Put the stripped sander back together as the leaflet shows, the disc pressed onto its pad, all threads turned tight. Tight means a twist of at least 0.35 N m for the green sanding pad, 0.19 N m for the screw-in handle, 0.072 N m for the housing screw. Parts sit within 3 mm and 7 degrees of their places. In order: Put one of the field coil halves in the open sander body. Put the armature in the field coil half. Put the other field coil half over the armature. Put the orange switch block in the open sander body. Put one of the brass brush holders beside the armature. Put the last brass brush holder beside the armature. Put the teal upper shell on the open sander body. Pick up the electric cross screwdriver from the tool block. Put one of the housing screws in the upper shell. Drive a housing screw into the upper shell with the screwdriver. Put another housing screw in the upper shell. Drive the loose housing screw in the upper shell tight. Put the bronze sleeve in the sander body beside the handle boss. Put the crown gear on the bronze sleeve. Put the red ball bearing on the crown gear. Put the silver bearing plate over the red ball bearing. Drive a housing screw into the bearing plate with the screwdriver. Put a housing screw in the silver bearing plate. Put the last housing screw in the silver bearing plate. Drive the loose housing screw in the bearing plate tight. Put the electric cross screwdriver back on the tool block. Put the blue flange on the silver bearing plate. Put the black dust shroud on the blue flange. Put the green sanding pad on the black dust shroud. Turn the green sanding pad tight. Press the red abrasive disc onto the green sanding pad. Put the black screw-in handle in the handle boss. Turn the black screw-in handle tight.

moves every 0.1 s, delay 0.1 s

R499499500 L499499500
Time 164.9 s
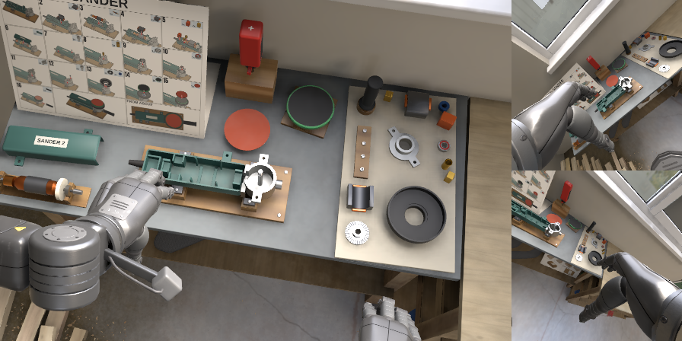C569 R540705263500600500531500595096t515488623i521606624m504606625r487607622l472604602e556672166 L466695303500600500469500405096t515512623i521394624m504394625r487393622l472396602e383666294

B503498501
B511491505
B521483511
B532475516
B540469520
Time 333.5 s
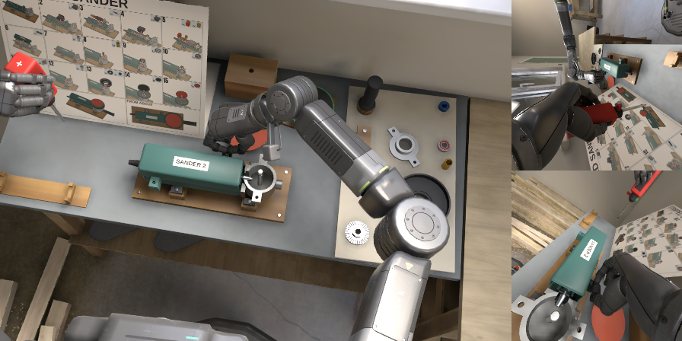C569 R489769363491599488402493516000t518538606i520551607m507543569r490541561l479540555e566724308 L405725373534571562412500548035t515478624i521428625m503428625r488428621l473412610e349704285

Rt500499500i499502500m500500501r500500501l500499501
Rt500495500i499508500m500500502r500499503l500500502
Rt500492502i498512501r500499505l500500502
Rt500494501i499510501m500500502r500499503l500500502
Rm500500502r500500502l500500502
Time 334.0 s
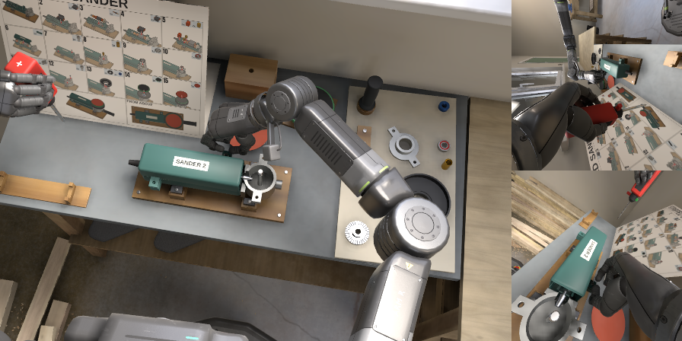C569 R489769363491599488402493516004t517533607i518559608m507543570r491540565l478540557e566724308 L405725373534571562412500548035t515478624i521428625m503428625r488428621l473412610e349704285

Ri500502500m500500502
Rm500500503l500500501
Rl501499501
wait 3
R501499499499500500500
R501499497496500499500
R500498495493500498500
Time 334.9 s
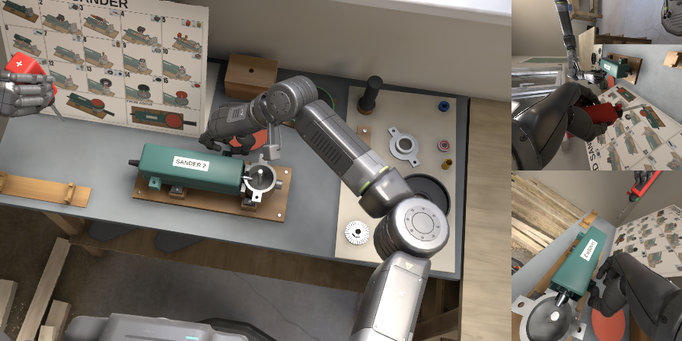C569 R489769363491599487402493516007t517531607i518563608m507543574r491540566l479539559e566724308 L405725373534571562412500548035t515478624i521428625m503428625r488428621l473412610e349704285

R500498495492500497500
R500499495492500497500
R500499496495500498500
hold
hold
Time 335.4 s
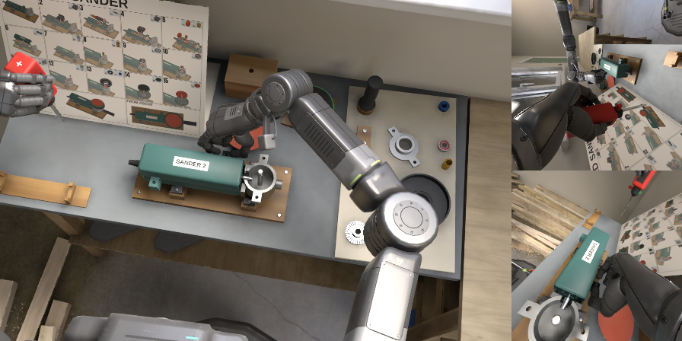C569 R488769361495597475401500517007t517531607i518563608m507543574r491540566l479539559e561723310 L404725373534571562412500548035t515478624i521428625m503428625r488428621l473412610e349704285

R501499499500500500500
hold
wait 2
Rt500505500i500495500
hold
Ri500495500
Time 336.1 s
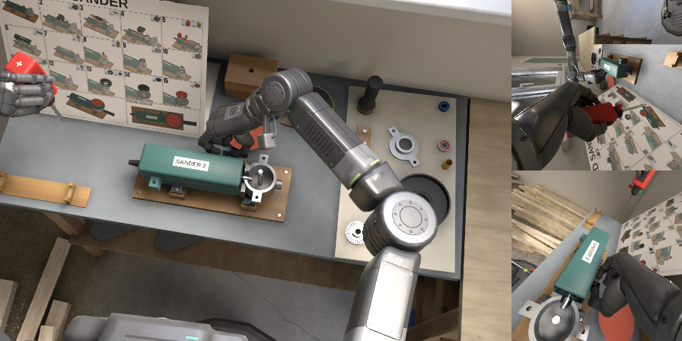C569 R488769361496597475401500517006t517532607i518562608m507543574r491540566l479539559e561723310 L405725373534571562412500548035t515478624i521428625m503428625r488428621l473412610e349704285

Ri501495500
Ri501495500
Rt500501500i501495500
Rt500502499i500495499
Rt500500499i500498499
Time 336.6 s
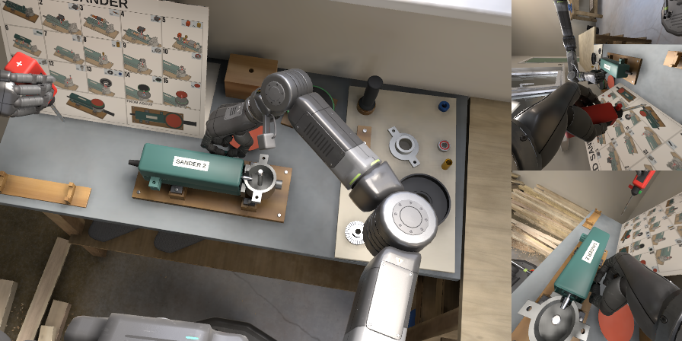C569 R488769361496597475401500517000t517536607i519555609m507543574r491540566l479539559e561723310 L405725373534571562412500548035t515478624i521428625m503428625r488428621l473412610e349704285

Rt500501498i500498498m500500498r499500498l500500498
Rt501503498i501496498m500500497r500500497
Rm500500497l500500497
Ri501497499m500500497r500500497
Rm500500497r500501498l500501498
